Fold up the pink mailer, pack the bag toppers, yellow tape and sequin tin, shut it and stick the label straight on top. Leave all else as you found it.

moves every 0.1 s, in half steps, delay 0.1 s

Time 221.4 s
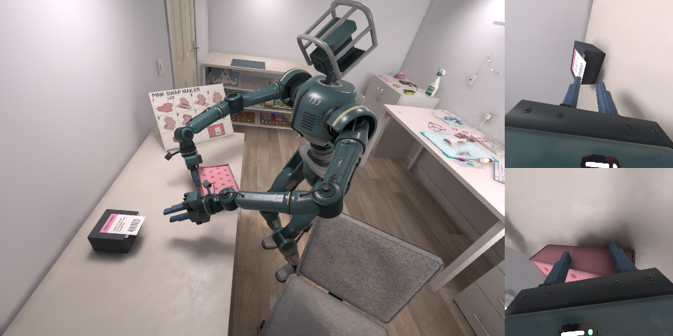C537 R458673445527590466467542585070e489610521 L445656382407536492536593503030e567613374

L457512470499510524500
L477516480
L495510493
hold
hold
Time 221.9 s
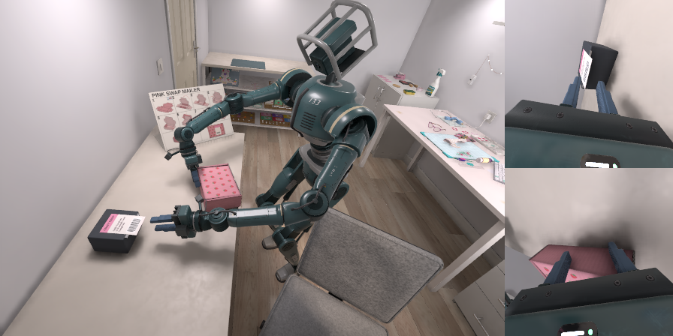C537 R458672445527590466467542585070e489609521 L437659376402522498522598500030e564629383

hold
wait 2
L499500502
hold
L499500502499500502500
L500500500
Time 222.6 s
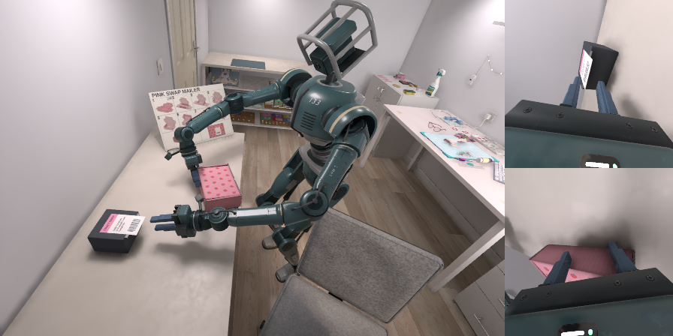C537 R458672445527590466467542585070e489609521 L437659376402521498521598501030e564629383

hold
R498496499 L496502498500500500496
R491476496 L471506495500502500500
R484452492 L445506495500506500500
R485432495 L439506497
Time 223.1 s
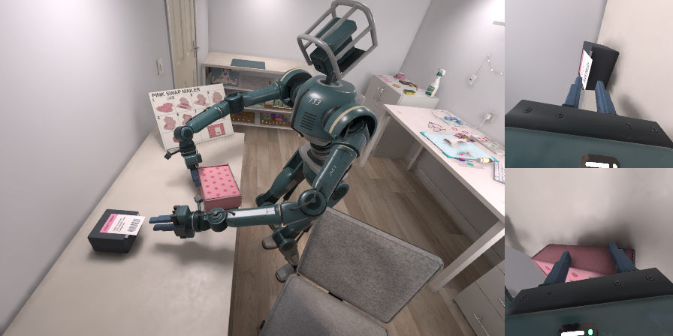C537 R457670444527590466467542585070e489608521 L435659375402521498521598500026e561630386

R496422500502500505465 L449506499500502500474
R505426512513504520500 L471504499
R513436524525508535500e479434543 L491502500
R520438532533508547500e485416535 Le497496505
R522438537540510555500e497410519
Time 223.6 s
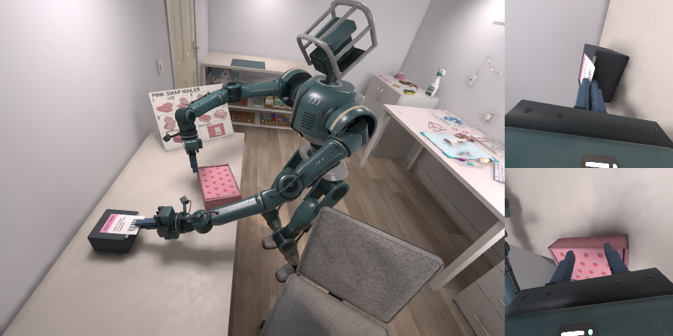C537 R457651446513596474465529589050e485596526 L424660376402520501520598500001e545626399

R516456530531508542500e504436502
R507480512514504518500
L505490498
L510468498
L525444499
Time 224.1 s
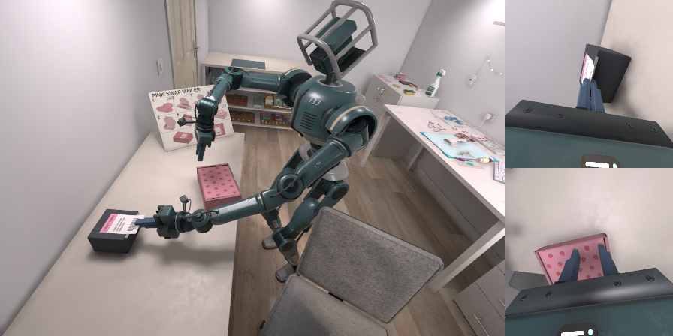C537 R460642452483598494466500594035e485582528 L424659376402520501520598500000e546626397

L540434504
L553448524499496497500
L563470553501492498500
L569486576501492498500
L571494586500490500500
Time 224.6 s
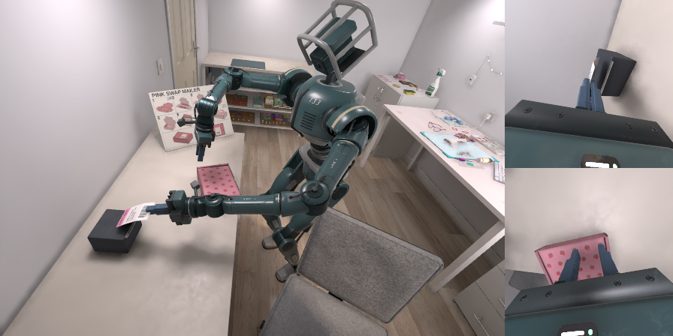C537 R460642452484598494466500594035e485583528 L435645381402521497521598500000e562616378

L570498590500488500500e530500484
L570500594500488500500e519506494
L568498593500488500500e511514501
L568500593500488500500e503524508
L568498593500488500500e493530514
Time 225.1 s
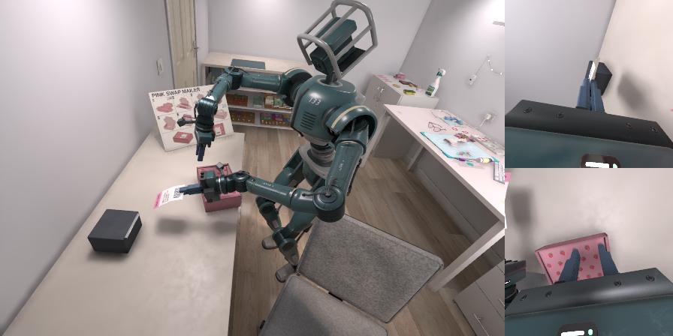C537 R460642452484598494466500594035e485582528 L455645404403522486522598503000e570616373

L568498593500488500500e485534522
L568498593500488500500e476538531
L568498593499488502500e472546540
L568498593499488502500e466552550
L568498593500488500500e461552561
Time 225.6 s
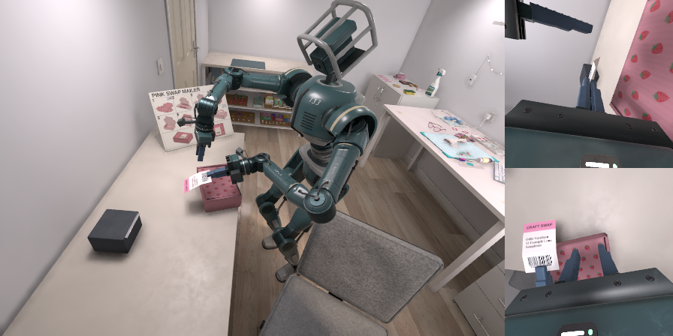C537 R460642452484598494466500594035e485583528 L474645429406522475522597506000e566625380

L562508582500488500500e465550563
L551524565500490500500
L532524540
L514512518
hold
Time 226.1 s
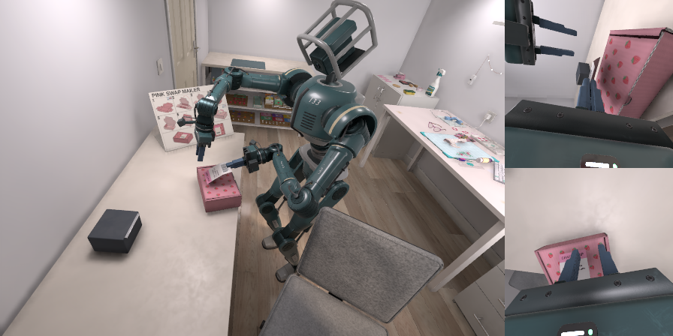C537 R460642452484598494466500594035e485583528 L490649449408523467521597507000e559638394

hold
hold
hold
R511524483 L498512499
R521548466 L496526498
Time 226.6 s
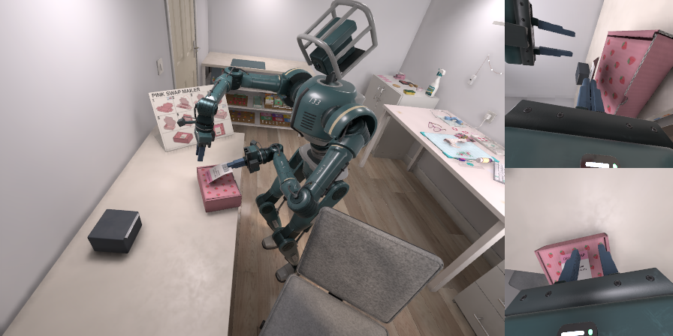C537 R460642452484598494466500594035e485583528 L490649449408522467521597507000e559638394

R525558459 L498532499
R524554460 L504530502
R519552469 L505528504
R513550478 L504528502
R505546489e506522487 L502518501
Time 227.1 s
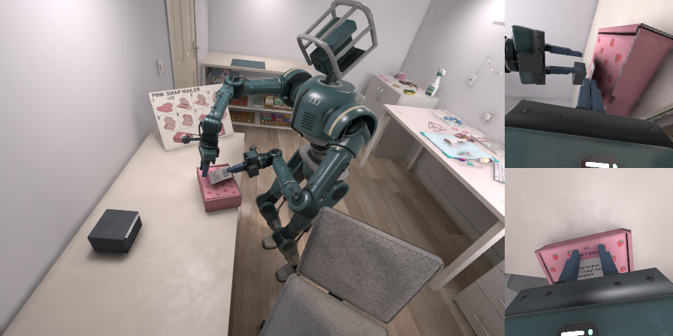C537 R466656442484598494466500594035e488591518 L490657449408522467521597507000e562641395

R502540496e504516493 L502506501500500500510
R502522501e501510498 L500500500500500500509
R500508500e500504500
Re500504500
L502500501e496496500
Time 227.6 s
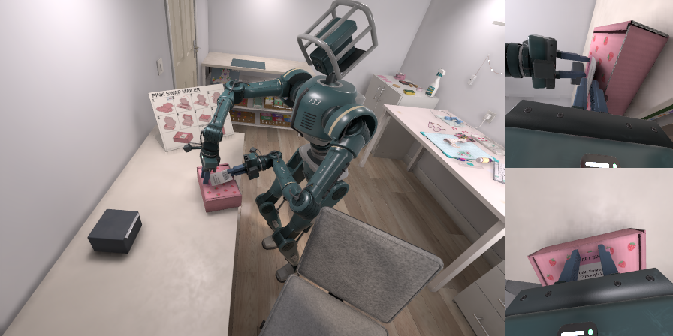C537 R466663441483598494466500594034e489594516 L490659449408522467521598507008e562641396

L522496506e502498501
L539496512500500500492e507508504
L541510511e513514506
R502510501 L531522509
R513510504501500498500 L510532503
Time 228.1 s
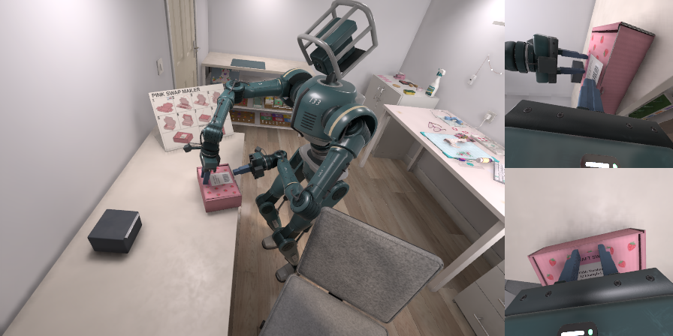C537 R466663441483598494466500594034e489594516 L497659451408522467521598507000e563643396

R527510509501500494500 L493536496
R536512513502500492500 L491524496
R538510514504500493500 L495512497501500498500
R538510514504500493500
R536510513502500492500
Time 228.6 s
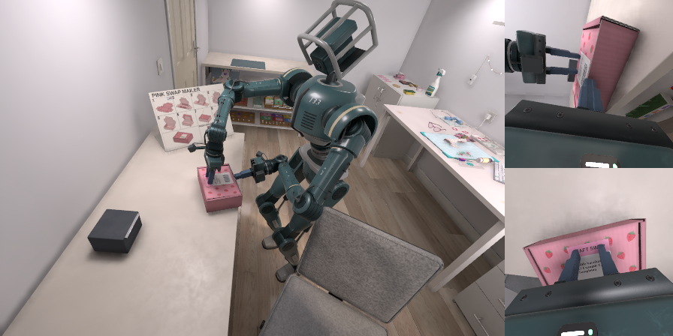C537 R472663443486599495466500594034e488594518 L498665452408522467520598507000e565645397

R538510514502500492500
R539510515502500492500
R539510517504500491500
R537510516504500491500e498496504
R538508514503500490500e497498505
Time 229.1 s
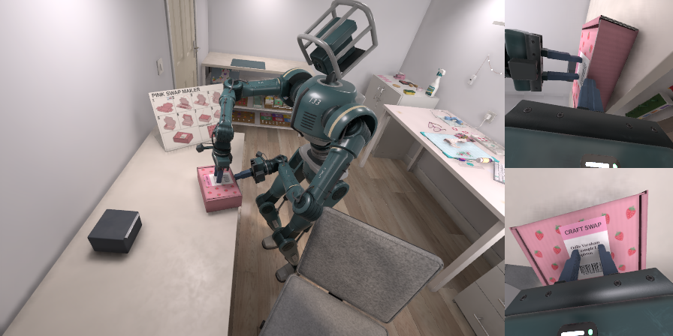C537 R480664446490599497466500594034e487594521 L498665451408522467521598508000e565645397

R539508515503500490500
R538508514502500492500
R535504515504500493500
R523480516
R502452519 L500498496500500500530
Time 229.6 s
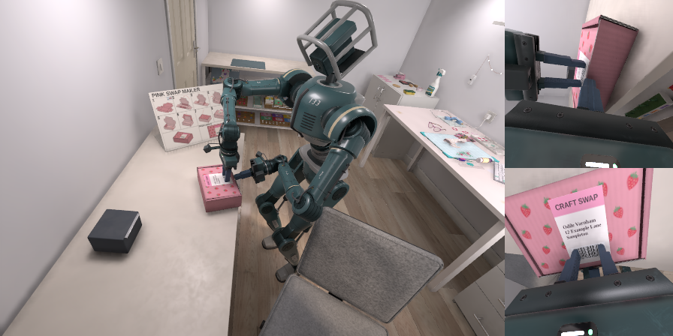C537 R489664449495600499465500594034e486593523 L498665451408522467521597508000e565645397

R477434538 L520490487
R460434563499500502500 L538478476e520484472
R455432574 L539466457e527470453
R454434575499500502500 L529458436500500500522e534458439
R454436575 L524458425
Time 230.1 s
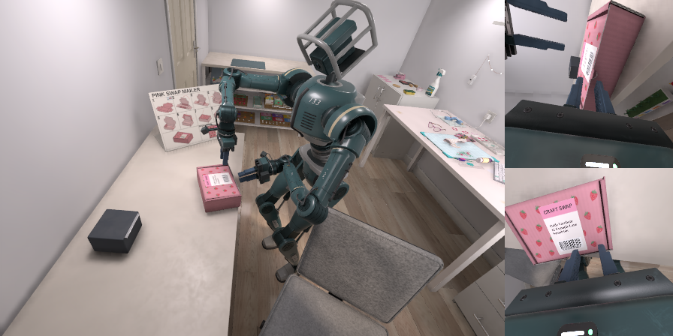C537 R483648462495600498466500594035e483585537 L503661446408522467521597508027e569641390

R457440570501500503500 L518458422
R473462545 L516466417
L514474409
L511478405e578422445
L511478405e580418455
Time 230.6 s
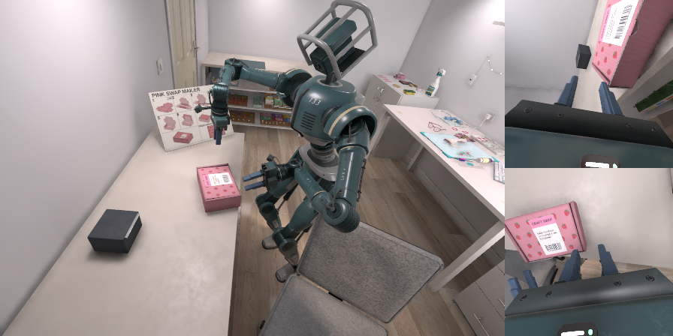C537 R475636476494600498465500594035e483579552 L509650420408522467521597508040e590621369

L513480406
R500500500 L512482412
L507488445
hold
L498500499
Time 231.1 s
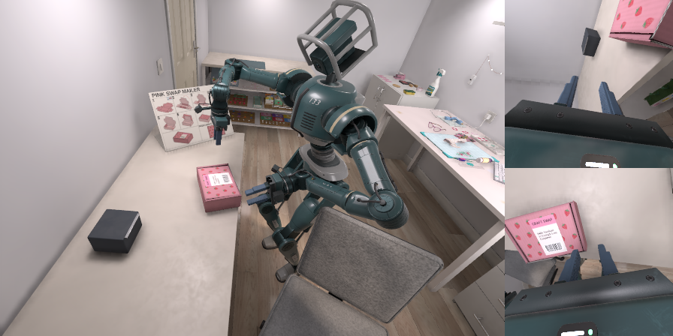C537 R475636476494600498466500594035e483579552 L512646401408522467521597508040e607607364

hold
R502504501497496501540e501494503
R512530499489470508540
R521556497482444518540
R529568496478432523540
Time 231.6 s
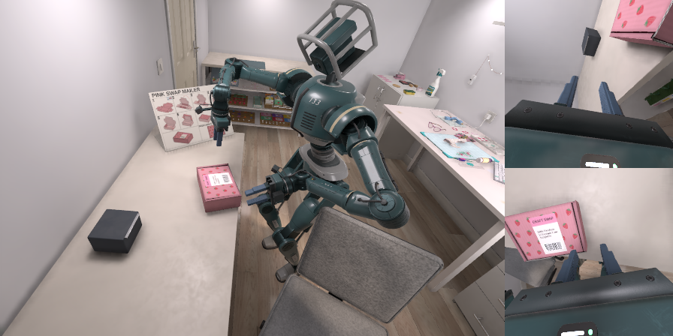C537 R476639476492599494457502590046e483580554 L511646400408522467521597508040e606607364

R529566494476428522535
R532568494476430522500e507542548
R530572493479434521500
R521574493486454515500
R510574489492476507500
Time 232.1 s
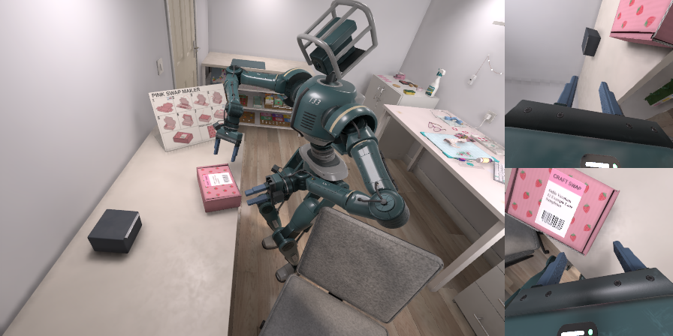C537 R484658474485593465411502545090e485592566 L511646401408522467521597508040e606607364

R500566482496490503500
R494552475
R491528464
R488508452497502501500e493506456
R486500442495500502500e493502452
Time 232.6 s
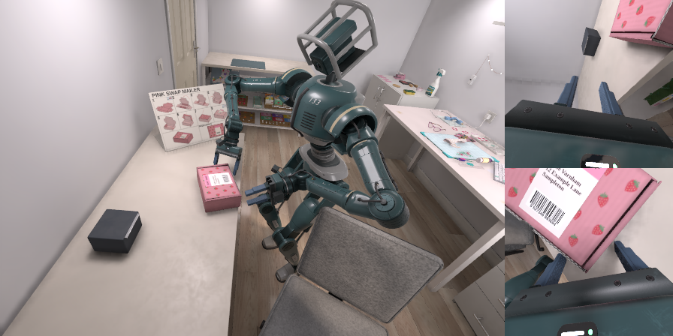C537 R484673468486591461406500534090e485601561 L511646401408522467521597508040e606607364

R485500435493500501500
R483500431493500501500
R483500431494500504500
R484500432494500504500
R484500432492500503500
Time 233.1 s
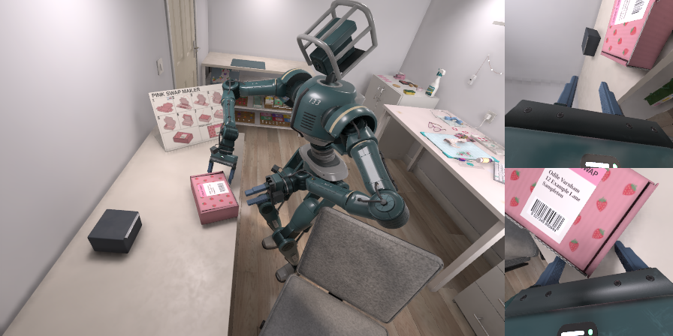C537 R480674451484588456406500534090e483604547 L511646401408522467521597508040e606607364

R482500433492500503500
R482500433492500503500e508506444
R484500432492500503500
R484500432492500503500
R484500432494500504500
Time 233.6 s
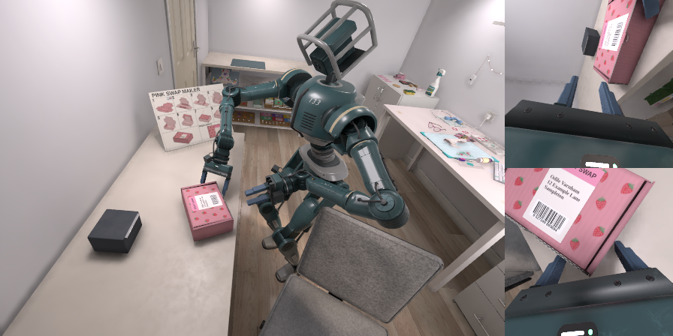C537 R475674432482585450406500534090e485606532 L511646401408522467521597508040e606607364

R483498431494502504500
R483500431493502501500
R483500431492500503500
R483500434494500504500
R486500437494500504500
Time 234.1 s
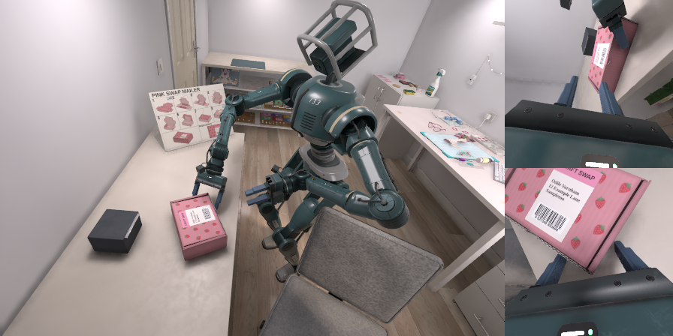C537 R470674414480581445406500534090e492610516 L511646401408522467521597508040e606607364

R490500462
R495500487497500501500
hold
hold
hold
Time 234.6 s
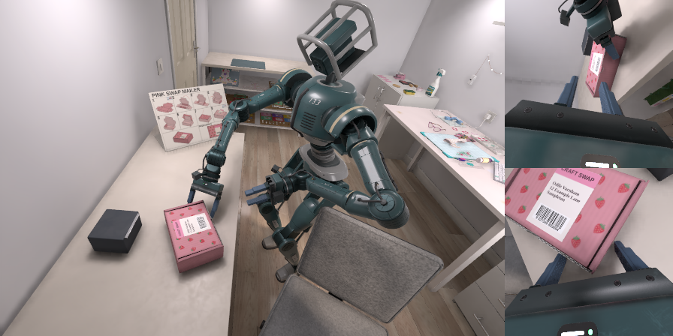C537 R468674405479579442406500534090e497612507 L511646401408522467521597508040e606607364

R506486534e473480538
R514474571503504499460
R513474605507516495500
R515480623510528489500
R512482635513536486500e467472600
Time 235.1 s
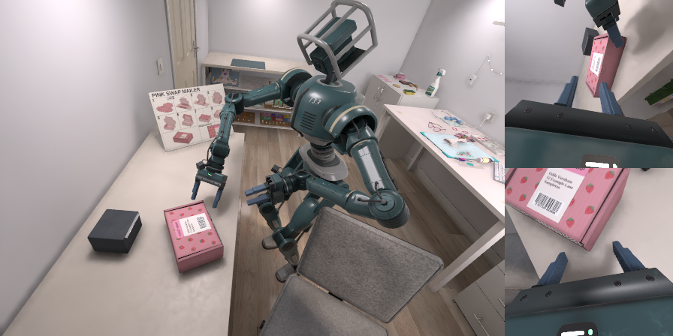C537 R470670418477580445408501539080e489607521 L511646401408522467521597508040e606607364

R511482641514540485500e476470599
R513484642516540486500e485474595
R513484642516540486500e492472594
R513484642516540486500
R514484643516542486500
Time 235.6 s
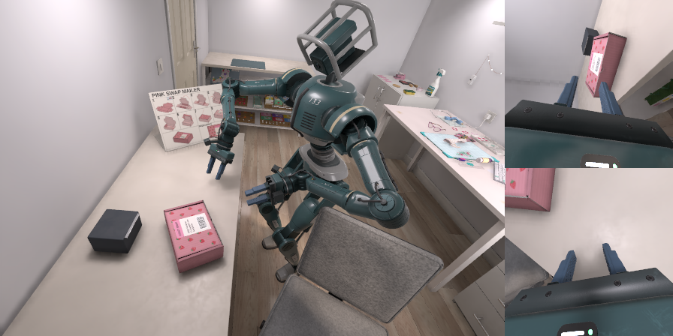C537 R474665455472589464428505569050e483600548 L511646401408522467521597508040e606607364

R515484641515542483500
R517484642515542483500e520476595
R529488641515546478500
R544490637513550473500
R561494630509554464500
